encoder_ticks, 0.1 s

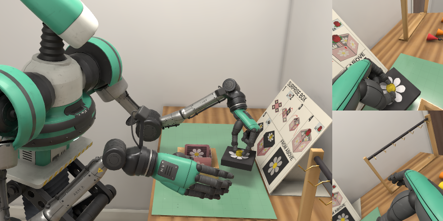R joints 13 20 -13 137 16 -62 83, 507 -74 233, 44 80 -40, 88 -48 2, 96, tips 15 -12 123, 21 106 124, 4 106 125, -13 107 122, -28 104 102. L joints 35 17 14 93 -133 99 165, 547 268 113, -14 -35 -92, -93 38 0, 8, tips 15 -29 124, 15 -61 126, 6 -44 63, -10 -42 56, -22 -41 51. Torso joints 229. Camera 637 -757 654, -30 88 -37, 94 33 1
2191,2271,1895,3601,2235,1348,2993,96,15,-12,123,21,106,124,4,106,125,-13,107,122,-28,104,102,2450,2238,2202,3107,539,3172,3928,8,15,-29,124,15,-61,126,6,-44,63,-10,-42,56,-22,-41,51,229

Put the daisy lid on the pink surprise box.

2193,2271,1896,3603,2235,1346,2994,96,15,-12,123,21,106,124,4,106,125,-13,107,122,-28,104,102,2423,2225,2245,3225,540,3234,3994,0,16,-41,121,17,-51,122,6,-45,63,-10,-43,56,-22,-42,50,228
